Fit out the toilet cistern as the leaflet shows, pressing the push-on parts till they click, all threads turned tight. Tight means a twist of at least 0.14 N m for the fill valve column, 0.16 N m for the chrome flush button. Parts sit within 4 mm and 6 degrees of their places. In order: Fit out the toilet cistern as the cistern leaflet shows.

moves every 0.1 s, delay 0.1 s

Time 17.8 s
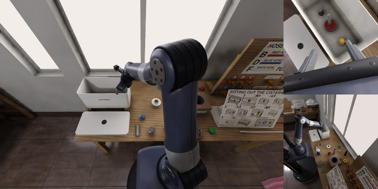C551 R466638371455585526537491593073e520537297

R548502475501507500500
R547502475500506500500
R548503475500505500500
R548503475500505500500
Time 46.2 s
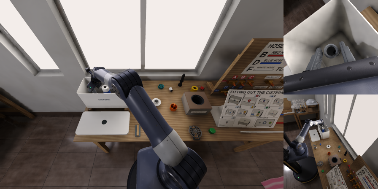C551 R406655390445581520535500594046e487573319

R510457501504496498500
R520459503508490495500
R535471507513482491500
R548487511518475487500
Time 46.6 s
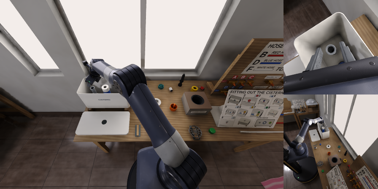C551 R410639390447582521528494596046e492565316

R553496513519471486500
R553498513519471486500
R554499513520471486500
R553499512521471486500
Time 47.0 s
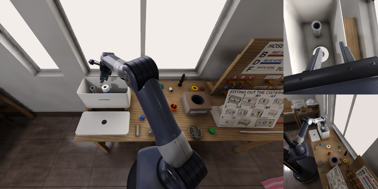C551 R431636396454586525485465592046e501557315

R554499513522470486500
R554498513521470485500
R553498513520471484500
R554498514520471482500
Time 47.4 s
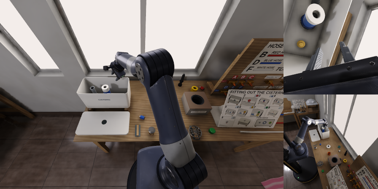C551 R454636401460585533440448561046e511550313

R554499513519472481500
R556499513518471479500
R555500513516471478500
R554501513515471477500
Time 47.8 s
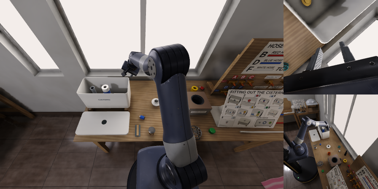C551 R478636408468585543410459513046e520546312

R554501513514471476500
R555501512513471475500
R554501512511472474500
R554500512509472474500
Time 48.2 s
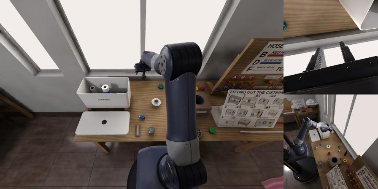C551 R501637413479585549406496466046e528545313

R554501512507471473500
R555501512506471473500
R554501512505471473500
R554502511503472473500
